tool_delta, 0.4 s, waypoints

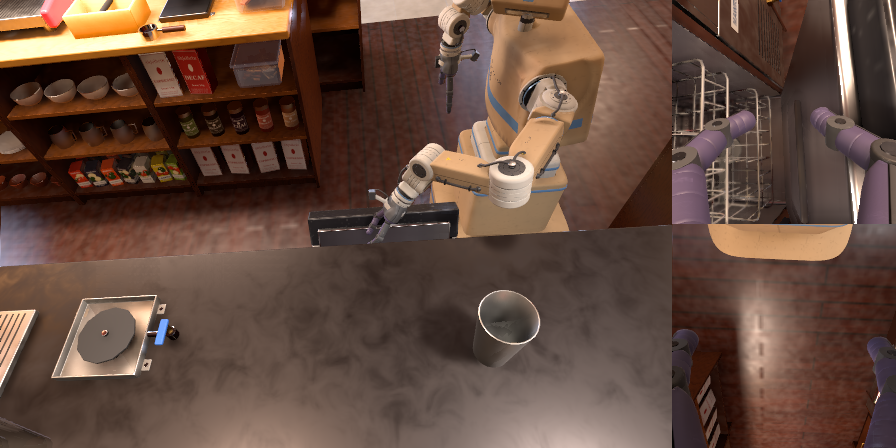R 262 849 1136, 0 100 0, 1 0 -100, 126, tips 0 -74 146, 0 74 147. L -3 1007 707, -58 78 -23, 1 30 96, 42, tips 0 29 146, 0 -30 146. Camera 1646, -8 79 60, 99 10 0

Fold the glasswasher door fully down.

R500500500500500500500 L439588496493494491503t500503499i500500500
